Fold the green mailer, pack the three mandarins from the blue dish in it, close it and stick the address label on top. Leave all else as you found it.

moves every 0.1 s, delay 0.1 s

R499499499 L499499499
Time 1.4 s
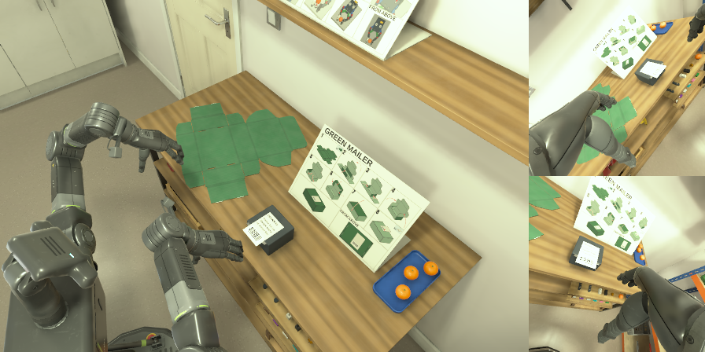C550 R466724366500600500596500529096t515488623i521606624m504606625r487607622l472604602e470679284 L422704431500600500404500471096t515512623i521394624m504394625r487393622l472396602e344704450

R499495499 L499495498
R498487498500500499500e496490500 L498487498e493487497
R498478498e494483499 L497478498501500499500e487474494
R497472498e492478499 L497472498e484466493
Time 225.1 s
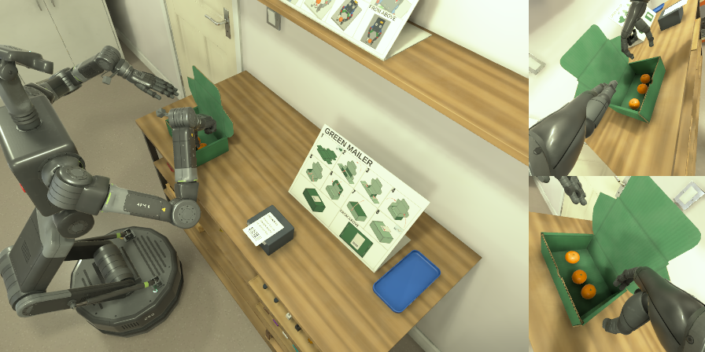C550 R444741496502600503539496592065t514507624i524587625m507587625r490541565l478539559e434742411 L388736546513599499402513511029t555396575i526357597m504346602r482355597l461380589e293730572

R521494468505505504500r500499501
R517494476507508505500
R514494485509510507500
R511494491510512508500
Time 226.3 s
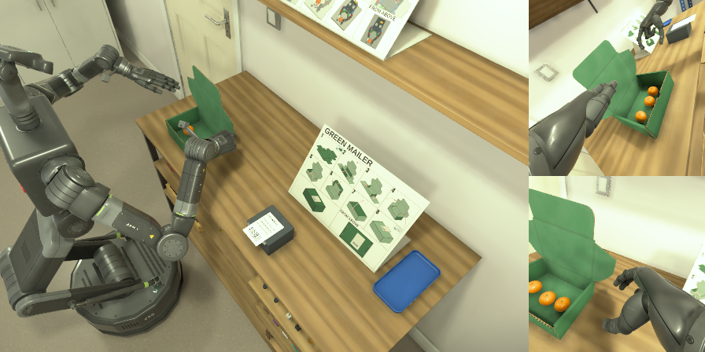C550 R460734480483588545577483562065t514507624i524587625m507587625r490540566l479539560e426751391 L394729544528596495405529508029t555396575i526357597m504346602r482355597l461380589e295732571

R509495496512514508500 L526472488495498485500
R510494497512514508500 L529475486496499487500
R511493500512513509500 L534480485497499490500
R513493503512513509500 L538484484498499492500
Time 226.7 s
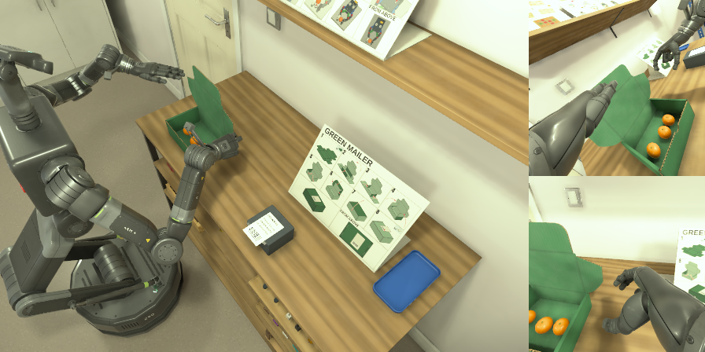C550 R465732479484574565590485540065t514507624i524587625m507587625r490540566l479539560e420757392 L407716538549586489413550503029t555396575i526357597m504346602r482355597l461380589e309736568

R516492507512514509500 L541489482
R518491509512514509500 L544492481500500497500
R519490510512513509500 L545495480
R518491510512513508500 L543496481
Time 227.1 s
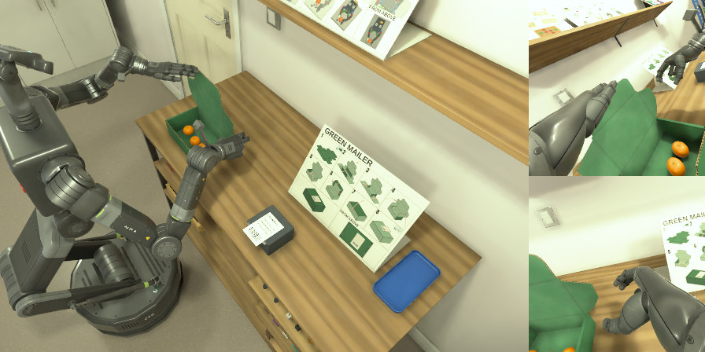C550 R472728483488560579598492520065t514507624i524587625m507587625r490540566l479539560e418760400 L425712531554583488416555502029t555396575i526357597m504346602r482355597l461380589e328736563

R515492509510511507500 L535496483
R510494507507508505500 L525497488
R505496504504505503500 L513498494
hold
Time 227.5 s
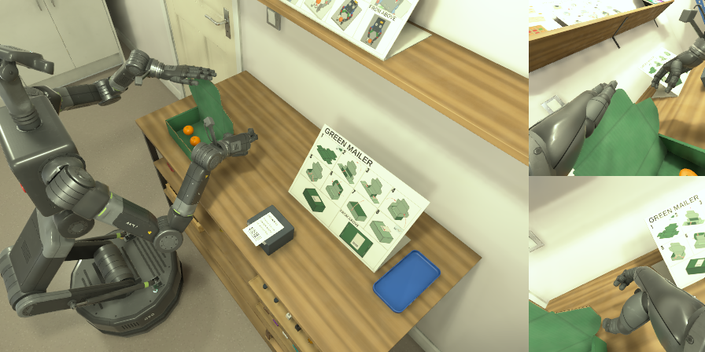C550 R479725486495549587600500506065t514507624i524587625m507587625r490540566l479539560e417761406 L439711525554583488416555502029t555396575i526357597m504346602r482355597l461380589e339735559

hold
L498499500
L499499500
hold
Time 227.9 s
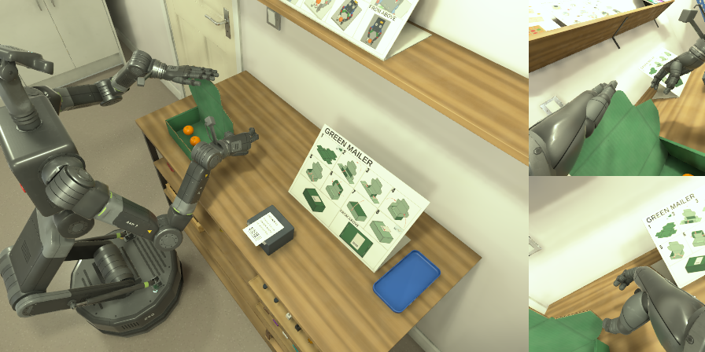C550 R479725486495548587600500505065t514507624i524587625m507587625r490540566l479539560e417761406 L439711525554583488416555502029t555396575i526357597m504346602r482355597l461380589e339735559

hold
Rt501498500i499503500m500501500r500500501
Rt501492501i499508501m499506501r500498512l501498505
Rt500486500i498515500m498513501r498512541l500500525
Rt500484499i498514499m498516500r497546553l497522545
Rt500489498m498513499r497562540l492558539
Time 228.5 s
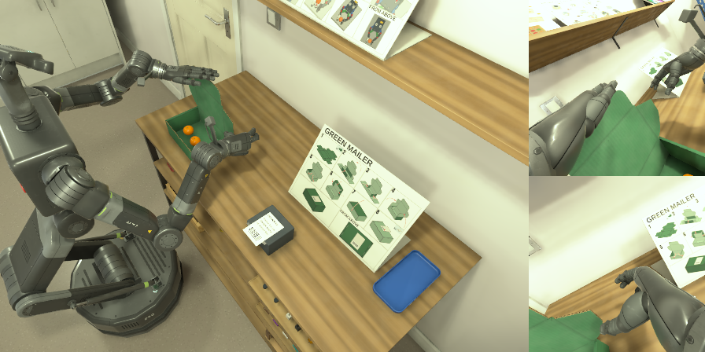C550 R479725486495548587600500505087t515496625i523600626m505596627r489542595l480536576e417761406 L439711525554583488416555502029t555396575i526357597m504346602r482355597l461380589e339735559

Ri499504499r499549515l492563517
Rr501523501
Rr501511499l499516494
R498498501t500502501i500497501m500498500r500499499l501491504
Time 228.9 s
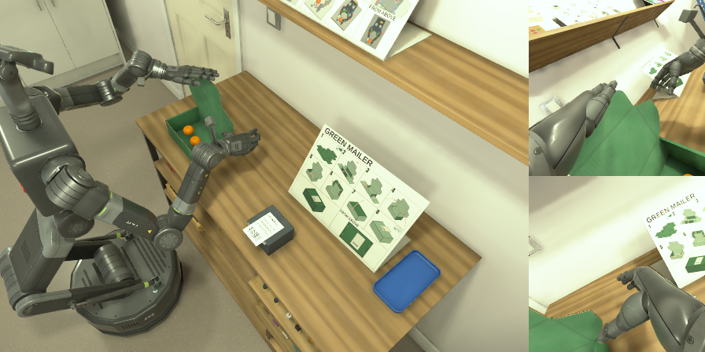C550 R479725486495548587600500505096t515488623i521604625m504606626r488601622l471602604e417761406 L439711525554583488416555502029t555396575i526357597m504346602r482355597l461380589e339735559

R497498505t500508502i500492501m500492500r500491499l501494503
R494498511t500511501i500489500m500489499l501494503
R492499517t500513501m500489500r500489500l500496502
R489499522i500496498m500488500r500495500l500495502
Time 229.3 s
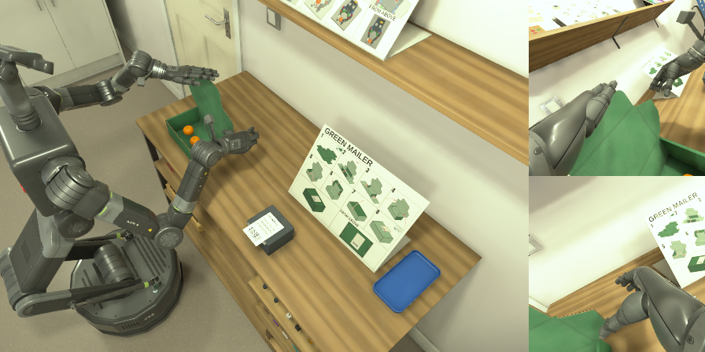C550 R477725490495548587600500505080t515498626i521592626m504595625r488592622l472594608e417761409 L439711525554583488416555502029t555396575i526357597m504346602r482355597l461380589e339735559

R489498524t500505499i500494499m500494500r500495500
R489499524t500503498i500495500m500495500r500497500l500497501
R490499522500499500500t500496499i500499500m500499500
R490499520t500506500i500495500m500495500l500499500
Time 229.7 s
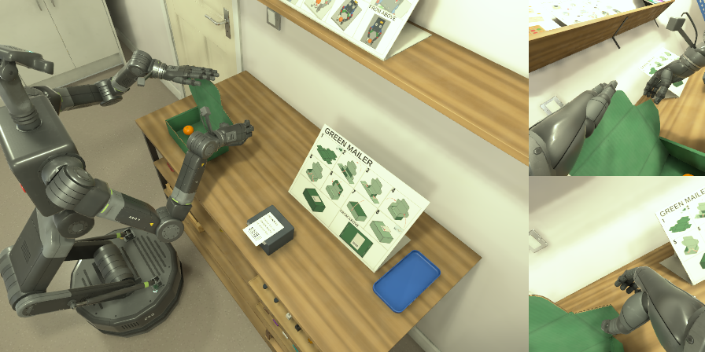C550 R474725499495548587600500505068t515505625i521587625m504588625r488587622l472589609e416761415 L439711525554583488416555502029t555396575i526357597m504346602r482355597l461380589e339735559

R491498519t500502500i500498500m500498500
R492499517t500506500i500497500
R494499516t501515499i500492500m500496500
R496498513t500501500i500501500m500501500e502497506
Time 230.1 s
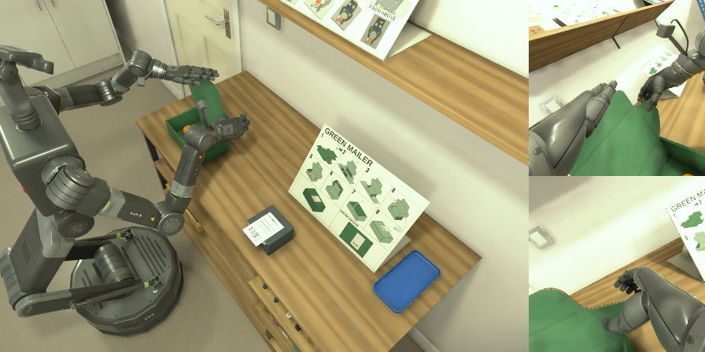C550 R470725507494548587600500506062t515508624i521585625m504585625r488586622l472588609e416761420 L439711525554583488416555502029t555396575i526357597m504346602r482355597l461380589e339735559

R499498511i500502500m500501500e506495500
R502499508e507495498
R503500505e505496499
R502499503
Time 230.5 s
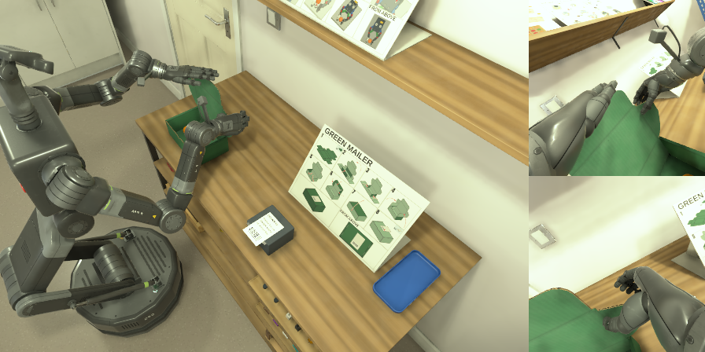C550 R471725511494548587600500506061t515509625i521585625m504586625r488586622l472588609e417759422 L439711525554583488416555502029t555396575i526357597m504346602r482355597l461380589e339735559

hold
hold
hold
L498505501
L497511503500499500500
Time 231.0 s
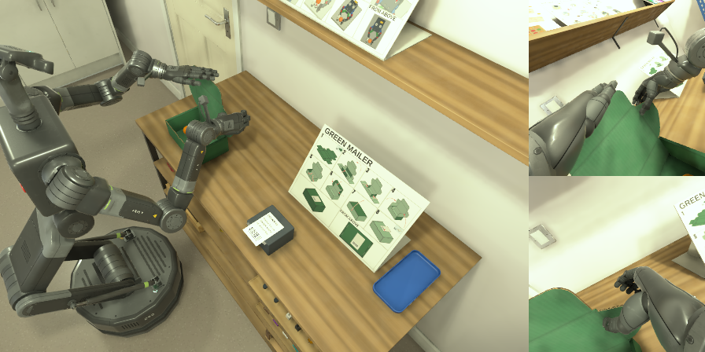C550 R471725512494548587600500506062t515508625i521585625m504586625r488586622l472588609e418759422 L439711525554583488417555502029t555396575i526357597m504346602r482355597l461380589e339735559

L497513502
L497510500
L494507496l499498497
R500499500 L490507493l499499498
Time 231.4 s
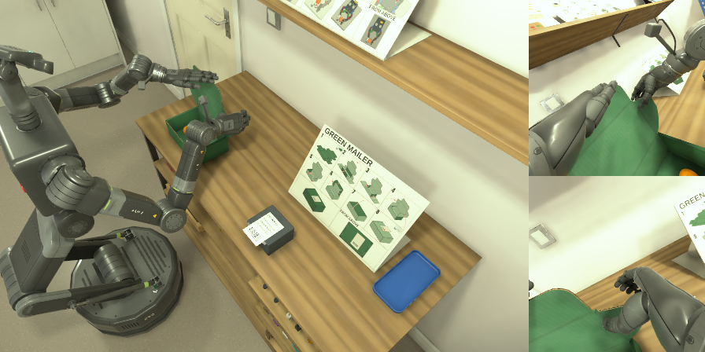C550 R471725512494548587600500506062t515508624i521585625m504586625r488586622l472588609e418759422 L438715525555583489417556502029t555396575i526357597m504346602r482355597l461378586e336738558

L488508492l499502502
L488509491l499500499
Rt501503500 L488510491498500502500l499500499
L489512492l499501499
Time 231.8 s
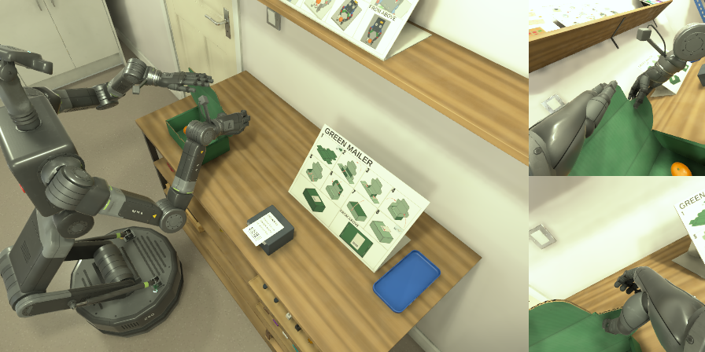C550 R471725512494548587600500506064t514506624i521585625m504586625r488586622l472588609e418759422 L433717522556582490418556502029t555396575i526357597m504346602r482355597l461376584e333740558

L489514492l499503502
Rt501504500 L490515493l498504503
L494513496l498504503
Rt502504500 L498511499l497504503
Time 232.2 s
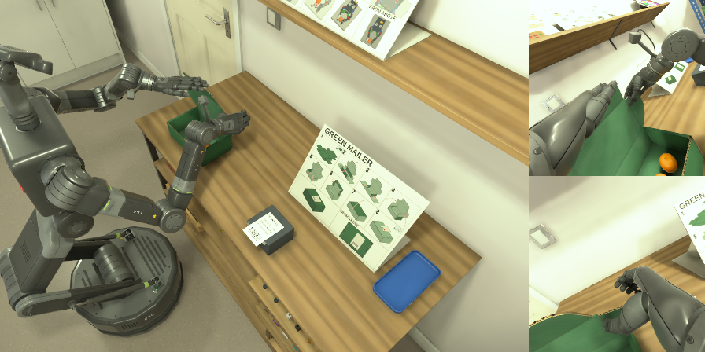C550 R471725511494548587600500506063t514507624i521585625m504586625r488586622l472588609e418759422 L429719519557582491418557503029t555396575i526357597m504346602r482355597l462374582e330743558

Ll496504502
hold
Rt502503500 Lm500499499l496503501
Lm500500499l497501499
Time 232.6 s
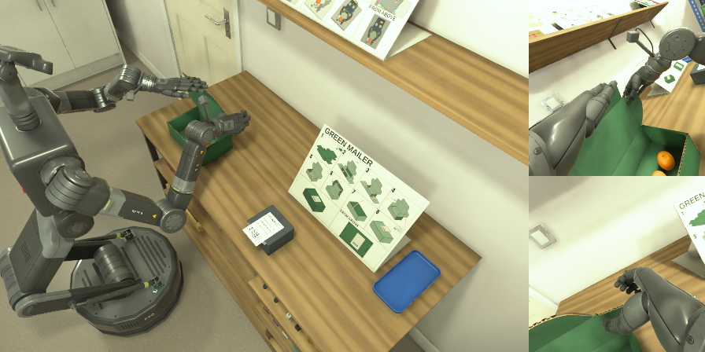C550 R471725512494548587600500506062t515508624i521585625m504586625r488586622l472588609e418759422 L429720519556582490418557503030t555396575i526357597m504345600r482353595l459376581e330743558

Rt502503500 Lr500503503l498502501
Lr500504504
Lm500503503l499503504
L498506500m500502503r500503504
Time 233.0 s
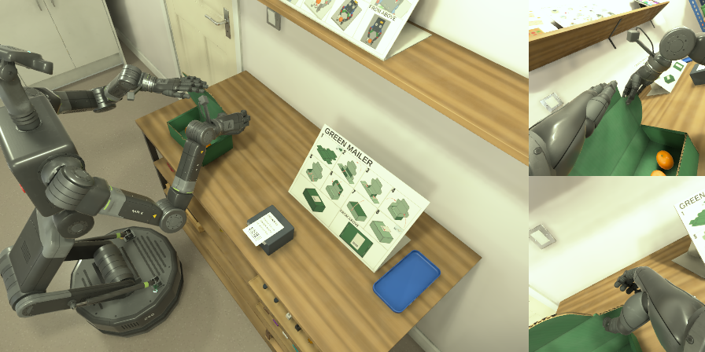C550 R471725512494548587600500506062t515508624i521585625m504586625r488586622l472588609e418759422 L429720519556582490417556503030t555396575i526357597m505345599r483354595l458376580e330743558

L497508498m500502503r500502503l500503505
L496510498m500502503
Rt502502501 L496511497m499503504r499504505l501503505
L496513497m499504504
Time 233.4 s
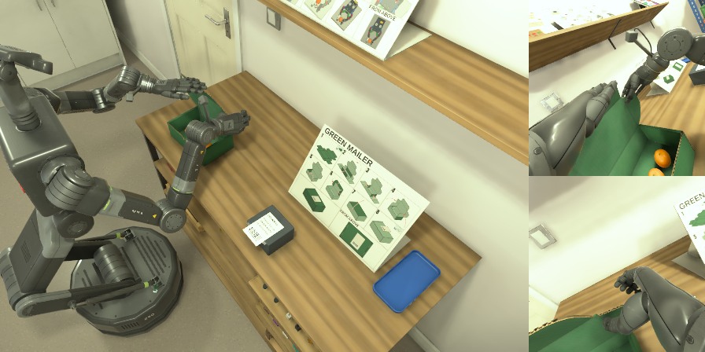C550 R471725512494548587600500506061t515509624i521585625m504586625r488586622l472588609e418759422 L428721518556582490418557503030t555396575i526357597m505345600r483353595l459375581e329744558

L496514497m499504504r499505506l500504506
Rt501501500 L495516496
L496516497m499503503
Rt499498499 L498513499m499503503r498503504l500504505
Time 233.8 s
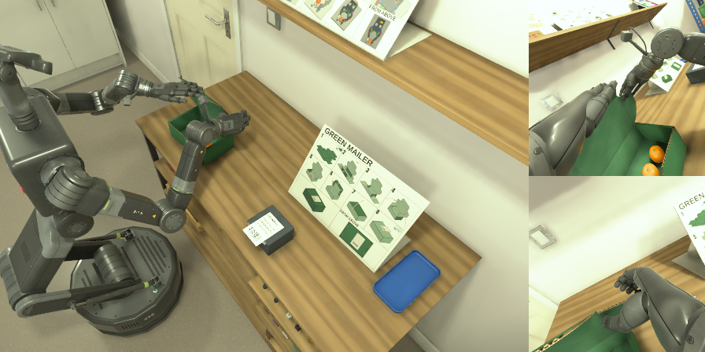C550 R471725511495548587600500506060t517510625i521585625m504586625r488586622l472588609e418759422 L426724516557582490418557503028t555396575i526357597m504348603r483356598l460376583e327746557

Lm500500501l500504505
Lm500498498l500504505
Rt499499500 Lm501497497r499502501l500503503
Lr499501500
